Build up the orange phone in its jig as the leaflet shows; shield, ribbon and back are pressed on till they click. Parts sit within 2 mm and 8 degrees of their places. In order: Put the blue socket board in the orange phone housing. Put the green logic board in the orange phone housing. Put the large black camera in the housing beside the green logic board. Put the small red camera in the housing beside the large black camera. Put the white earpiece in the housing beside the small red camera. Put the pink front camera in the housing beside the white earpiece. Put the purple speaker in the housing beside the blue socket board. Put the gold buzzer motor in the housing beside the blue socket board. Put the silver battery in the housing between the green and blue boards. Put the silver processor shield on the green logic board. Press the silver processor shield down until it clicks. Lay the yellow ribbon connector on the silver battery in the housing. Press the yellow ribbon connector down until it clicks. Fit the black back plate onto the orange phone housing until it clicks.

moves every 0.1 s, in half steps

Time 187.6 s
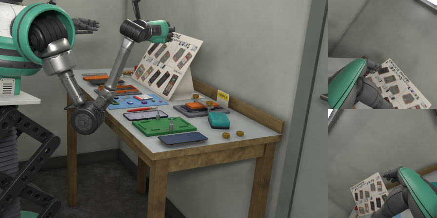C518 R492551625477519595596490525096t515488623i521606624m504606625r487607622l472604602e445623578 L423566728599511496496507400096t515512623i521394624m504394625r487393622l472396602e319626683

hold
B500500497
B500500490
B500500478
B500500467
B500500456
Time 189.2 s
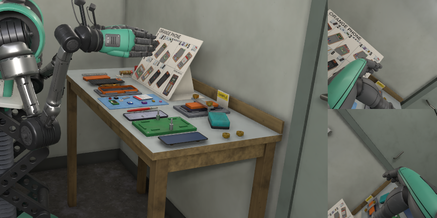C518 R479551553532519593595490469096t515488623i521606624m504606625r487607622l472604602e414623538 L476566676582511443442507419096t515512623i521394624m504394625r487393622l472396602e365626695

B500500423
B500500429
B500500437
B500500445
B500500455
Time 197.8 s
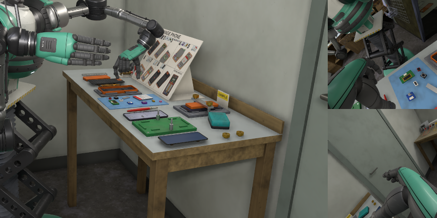C518 R455551519559519578581490442096t515488623i521606624m504606625r487607622l472604602e388623526 L468606664500600500590500544052t515502624i515413622m506456575r490460566l478461559e427546719

L505514502t500489489i501510488
L505516502t500488483i501510493
L503516503t500490487i501510499
L503516503t501489493i501505500
L505516502499500498500t501490497i500505500
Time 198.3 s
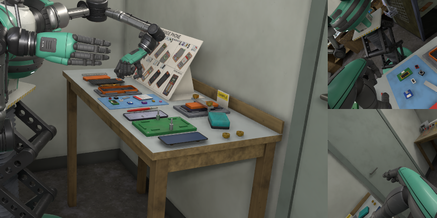C518 R455551519559519578581490442096t515488623i521606624m504606625r487607622l472604602e388623526 L469610665499600500590500544023t516482607i517431608m506456574r490460566l478461559e427547718

L506518504t501493499i500501499
L506518504t500496498i501508497m500500498r500499499l501500499
L506520504t500504500i500502500m500501500r500499500l501500500
L507520501t500499500m500500501
L506520504t501497501m500500501e510500492
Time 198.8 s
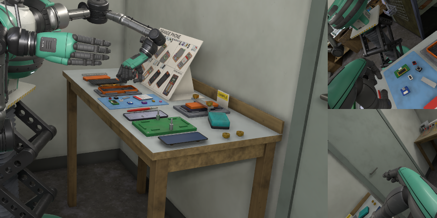C518 R455551519559519578581490442096t515488623i521606624m504606625r487607622l472604602e388623526 L471615666500600500590500544016t517477606i517435607m506457574r490460566l479460559e429549718

L506520504
L506520504t500494498i501507497m500500499r500500499l500500499
L505520502t500499500i500499500m500499500r500501500l500501500
L505518502i500498500m500500501
L503516503m500500501r500500501
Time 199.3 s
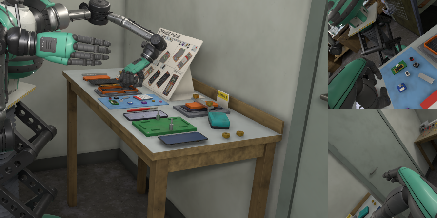C518 R455551519559519578581490442096t515488623i521606624m504606625r487607622l472604602e388623526 L473619667500600500590500544010t517471606i518436607m506456574r490460566l479461559e430550716

L503512503i500499501
L503512501
L503510501
L501510502
L501510502
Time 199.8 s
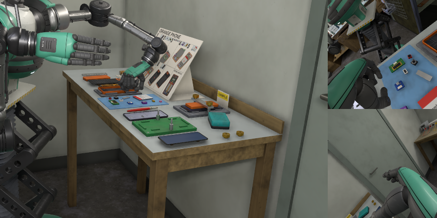C518 R455551519559519578581490442096t515488623i521606624m504606625r487607622l472604602e388623526 L473623667500600500590500544012t517472607i518434608m506456575r490460566l479461559e431551716

L501512502
L502512499
L502510499
L500506500500502500500
hold
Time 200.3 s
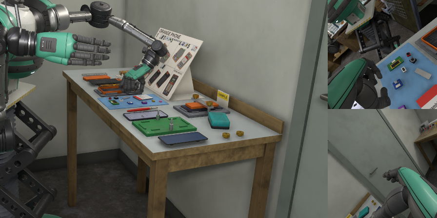C518 R455551519559519578581490442096t515488623i521606624m504606625r487607622l472604602e388623526 L474626667500600500590500544012t517472607i518434608m506456575r490460566l479461559e431552715

hold
hold
L492522516500498500500
L485544532500496500500
L483554533500494500500e488512513
L489546522e494510507
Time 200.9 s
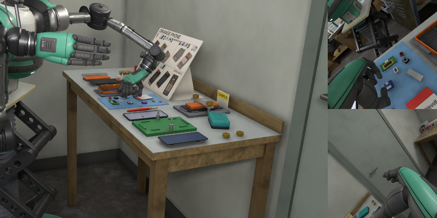C518 R455551519559519578581490442096t515488623i521606624m504606625r487607622l472604602e388623526 L472633672500600500589500546012t517472607i518434608m506456575r490460566l479461559e429555717

L495534509
L497524503500498500500
L500512500
L500508500
hold
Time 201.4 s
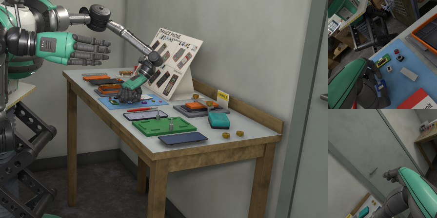C518 R455551519559519578581490442096t515488623i521606624m504606625r487607622l472604602e389623526 L471638673500600500588500547012t517472607i518434607m506456575r490460566l479461559e429556718

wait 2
L501502502i499500501
L501498502t500497500i499502501
Lt500495500i500504501
L500498500i500505500
Li501505500
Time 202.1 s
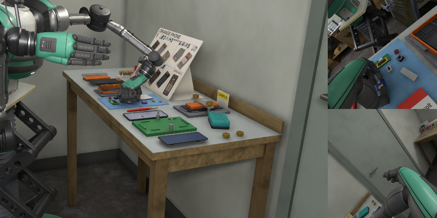C518 R455551519559519578581490442096t515488623i521606624m504606625r487607622l472604602e389623526 L471638673500600500588500547008t517469606i518436608m506457575r490460566l479461559e429556718

Lt500502499i500501499
Lt501500498i501503498m500500498r500500498l500499499
L500498500m500500497r500500497l501500497
L500492500t500498499i500503499m500500497r500500497l501500497
L498484501m500500497r500500497l500500497
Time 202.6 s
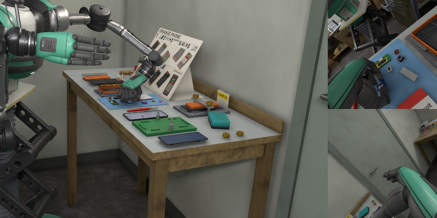C518 R455551519559519578581490442096t515488623i521606624m504606625r487607622l472604602e389623526 L471637673500600500588500547007t518469606i518438607m506456572r490460564l479461557e429556718

L486470512503500503500m500500497r500500497
L471460529507502506500t500498499m500500497l500499498
L450460551511502511500m500500497r500499498
R498498501 L431472569513502516500e452486537
L420482578514502518500
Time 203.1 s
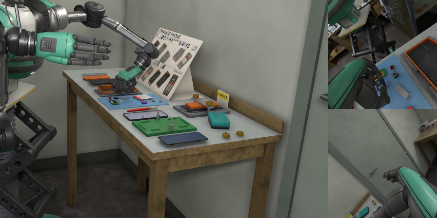C518 R455551519559519578581490442096t515488623i521606624m504606625r487607622l472604602e389623526 L464630680495600505589502546007t518469606i518438608m506456568r490460561l479460554e421553724

L417492582516502519500m500499499r499499499l500499499
L416500580516502519500
L420506578515502520500
L434512566511502517500
L449516549509502511500
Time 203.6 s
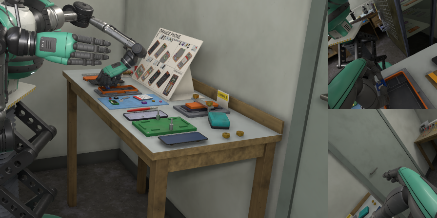C518 R455551519559519578581490442096t515488623i521606624m504606625r487607622l472604602e389623526 L442629702480596518589510545007t518469606i518438608m506456566r490459560l478459554e407556733

L472514527507500506500
L489506509503500503500
hold
hold
L499510503
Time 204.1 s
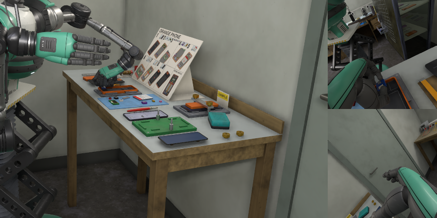C518 R455551519559519578581490442096t515488623i521606624m504606625r487607622l472604602e389623526 L438631705477595520588511545007t518469606i518438608m506456566r490459560l478459554e404557734

L499518507
L498518505
L501508502
L504502498
L507500497
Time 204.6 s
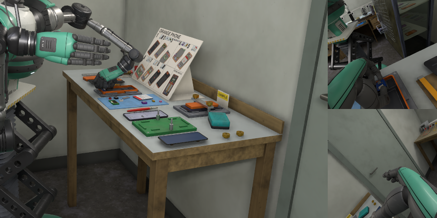C518 R455551519559519578581490442096t515488623i521606624m504606625r487607622l472604602e389623526 L438634706477595520588511545007t518469606i518438608m506456566r490459560l478459554e405557734

Lt500499500i500501500
Lt500501500i500499500
Lt500502500
Lt500503500i500497500
Lt500503500i500497500
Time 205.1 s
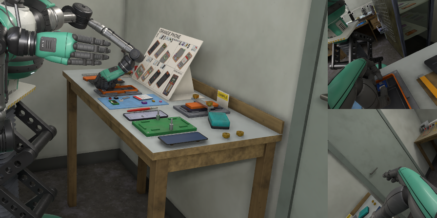C518 R455551519559519578581490442096t515488623i521606624m504606625r487607622l472604602e389623526 L439634706477595520588511545009t518470606i518437607m506456566r490459560l478459554e406557733

hold
hold
L500498500
L500490500
L502480495t499502500i499497500m500500502r500500501l500501501
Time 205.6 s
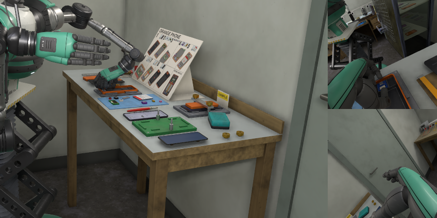C518 R455551519559519578581490442096t515488623i521606624m504606625r487607622l472604602e389623526 L439633706477595520588511545013t518473606i518435607m506456566r490459560l478459554e406557733

L517470467495498493500t499504500i499496500m500501504r500501503
L532468435488496487500t499503500i499496500m500501505r500501505l500500502
L546476412484496483500m500501505l500500502
L549490402484498481500
L550500400484498481500m500500502r500500502l500500502
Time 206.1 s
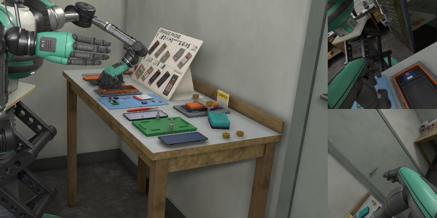C518 R455551519559519578581490442096t515488623i521606624m504606625r487607622l472604602e389623526 L449628687489599510589505546018t517476606i517430607m506457573r490460565l478460556e411555731

L549506402484496481500
L544512413484496483500l501500502e543494474
L538516428487498484500m500500501
L524510458491498489500
L508504484l500501501
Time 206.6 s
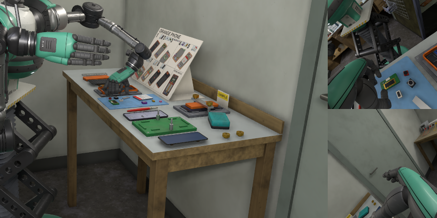C518 R455551519559519578581490442096t515488623i521606624m504606625r487607622l472604602e388623526 L458630670500600500588500548018t517476606i517430607m506457574r490460566l479460558e420555725

L499500498
hold
hold
L492518501500502500500
L484534504500504500500
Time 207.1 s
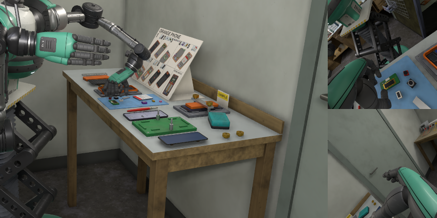C518 R455551519559519578581490442096t515488623i521606624m504606625r487607622l472604602e388623526 L457631670501600500588499548018t517476606i517430607m506457574r490460566l478461559e420555726

L484538504
L493528503
L498516501
L500508500
hold
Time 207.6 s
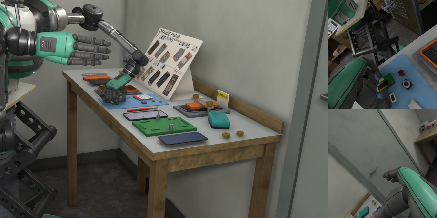C518 R455551519559519578581490442096t515488623i521606624m504606625r487607622l472604602e389623526 L455638670501600500588500547018t517476606i517430607m506457574r490460566l478461559e420557726

hold
Lt500497500i500503500
Lt501495500i501505500
hold
Li501505500
Lt500501500i500501500l501500500
Lt500500499i500502499m500500497r500500498l501500499
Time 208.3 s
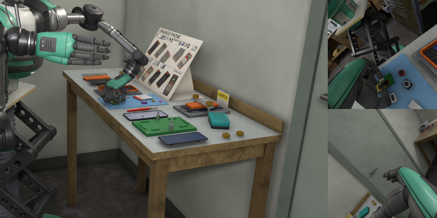C518 R455551519559519578581490442096t515488623i521606624m504606625r487607622l472604602e389623526 L455638670501600500588500547013t517473607i518434608m506457574r490460566l478461559e420557725

L500498500t500498499i500503499r500500497l501500497
L500492500m500500497
L501484502m500500497r500500497l500500498
L503472512r500499498l500499498
L505462528m500500498r500499498
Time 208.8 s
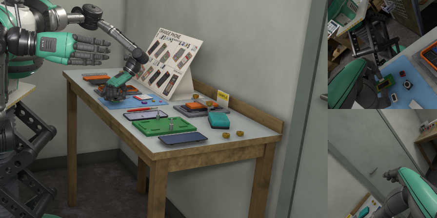C518 R455551519559519578581490442096t515488623i521606624m504606625r487607622l472604602e388623526 L456635671501600500588499547013t517473607i517434608m506457570r490460562l479460556e419557726

L509460555501502497500
L515466580503502497500e465488521
L517476595504502494500e464492519
L519484598
L517492601505500496500
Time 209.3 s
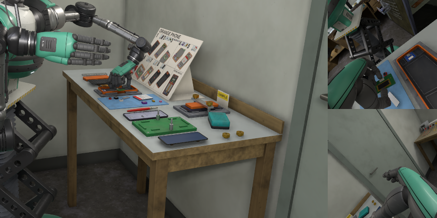C518 R455551519559519578581490442096t515488623i521606624m504606625r487607622l472604602e388622526 L459627690504600501589496546012t517473607i517434608m506457569r490459561l478460555e410555731

L517502601505500496500
L517508601504502494500
L517514595504502494500
L514520576505502496500
L510522550
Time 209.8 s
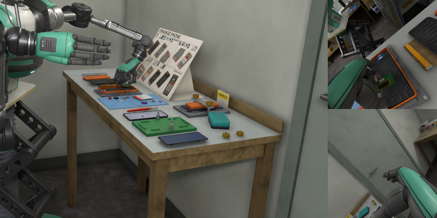C518 R455551519559519578581490442096t515488623i521606624m504606625r487607622l472604602e388622527 L463629712508600503589491545012t517473607i517434608m506457569r490459561l478460555e406557733

L504516524
L501506508501500497500
hold
hold
hold
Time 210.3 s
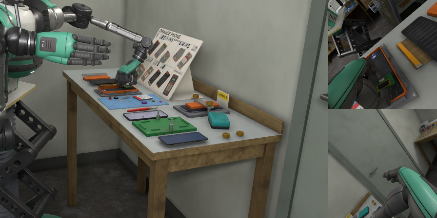C518 R455551519559519578581490442096t515488623i521606624m504606625r487607622l472604602e388622527 L464632717510599504589490545012t517473607i517434608m506457569r490459561l478460555e406557733

hold
L502512499
L504522498
L502520499
L500508500
L496502502
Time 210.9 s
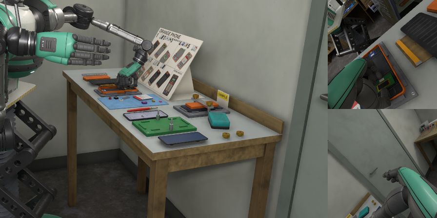C518 R455551519559519578581490442096t515488623i521606624m504606625r487607622l472604602e388622527 L465635717509599504589490545013t517473607i517434608m506457569r490459561l478460555e408558732

L494502502
L494502502t500499500i500501500
Lt500501500i500499500
Li500498500
Lt500502499i500497500
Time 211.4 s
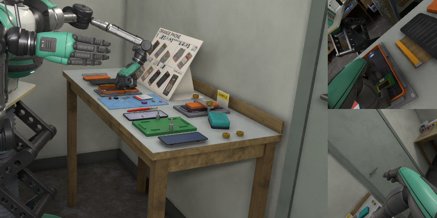C518 R455551519559519578581490442096t515488623i521606624m504606625r487607622l472604602e388622527 L464635717509599504589490545013t517474607i518435607m506457569r490459561l478460555e407558733

Lt499503500i499496501
Li499496501
Lt500502500i499496501
Li499496501
L500492500
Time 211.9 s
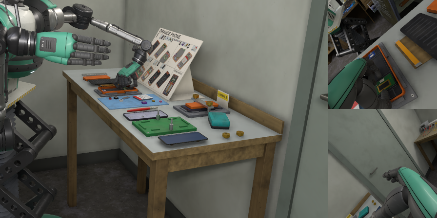C518 R455551519559519578581490442096t515488623i521606624m504606625r487607622l472604602e388622527 L464635717509599504589490545019t517477607i517431607m506457569r490459561l478460555e407558733

L498480496t500497500i500501501m500500506r500500505l500501505
L498468479497492503500t500495500i500505500e494486502
L494464455494482507500t500495500i501505500r500500504
L492472432493476509500i500505500
L487484417491472510500t500498500i500503500
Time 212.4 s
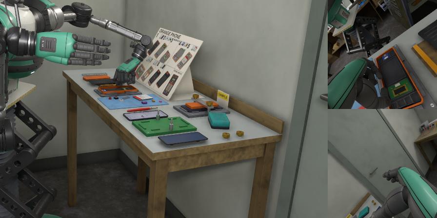C518 R455551519559519578581490442096t515488623i521606624m504606625r487607622l472604602e388623526 L462628707505600502583495555011t517472607i517435608m506457574r490460566l478461560e406556733

L487496410491470510500
L488502412491472510500t500500499
L488506423493476509500t500500499i500503499m500500498r500500498l501500499
L490508439495480509500t500499500i500501500m500499500r500501500l501500500
L495506466t500499500i500501499r500501500
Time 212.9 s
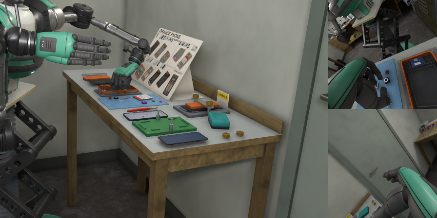C518 R455551519559519578581490442096t515488623i521606624m504606625r487607622l472604602e388623526 L459629689497600497571504571009t517471606i518438608m506457573r490460565l479461559e408557732

L498502486498494501500i500499500m500500501r500500501
L499500498t500499500
hold
hold
L487518495
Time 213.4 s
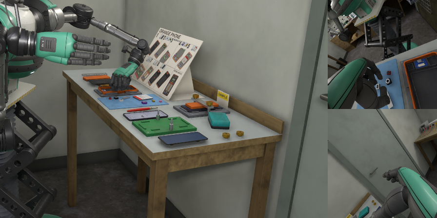C518 R455551519559519578581490442096t515488623i521606624m504606625r487607622l472604602e388623526 L459629687497600496569505572008t517469606i518437608m506457574r490460566l479461560e408557732

L475534491501498502500e493502503
L477538492501496502500e494502502
L490528496e500504500
L497518499e502502499
L500508500
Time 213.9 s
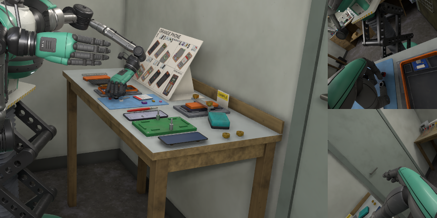C518 R455551519559519578581490442096t515488623i521606624m504606625r487607622l472604602e388623526 L455637686496600496568505574008t517469606i518437608m506457574r490460566l479461560e407558733

L500500500
hold
hold
Lt500498500i500503500
Lt500495500i500505500
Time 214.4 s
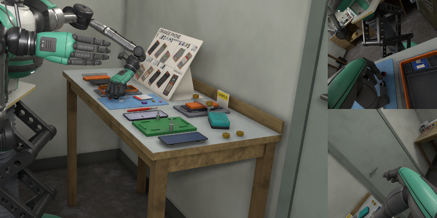C518 R455551519559519578581490442096t515488623i521606624m504606625r487607622l472604602e388623526 L455637686496600496568505574007t517469606i518437608m506457574r490460566l479461560e407558733

hold
Li500505500
Lt500502499i500501499
Lt501500499i501502498m500500498r500500498l500500498
Lm500500497r500500497
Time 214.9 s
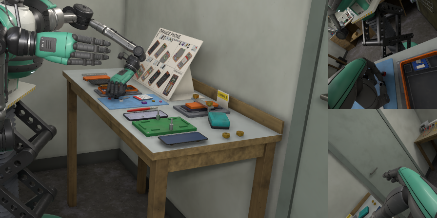C518 R455551519559519578581490442096t515488623i521606624m504606625r487607622l472604602e388623526 L455637686496600496568505574004t517467606i519441607m507457573r490460565l479460559e407558733

L500494500t500498499i500502499m500500497r500500497l500500497
L501484502t500498499m500500497r500500497
L504470516504506498500m500500497r500499498l500500498
L510462535507512497500r500499498
L517462562513518495500
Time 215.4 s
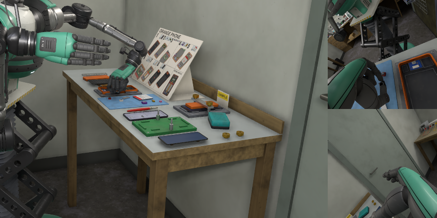C518 R455551519559519578581490442096t515488623i521606624m504606625r487607622l472604602e388623526 L456632689497600499570503571003t518467606i518441607m507457569r490459562l479460556e406557733

L524472585517522495500
L526484602520526496500
L528492605521526498500
L527500603523526497500e519488492
L527508599523526497500
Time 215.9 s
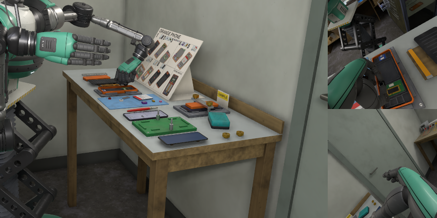C518 R455551520559519578581490442096t515488623i521606624m504606625r487607622l472604602e388623526 L463628716503599516584489553003t518467606i518441607m507457569r490459561l479460556e408556732

L523514582519522499500
L516518560513516501500
L507514534509508501500
L503506512504504500500
hold
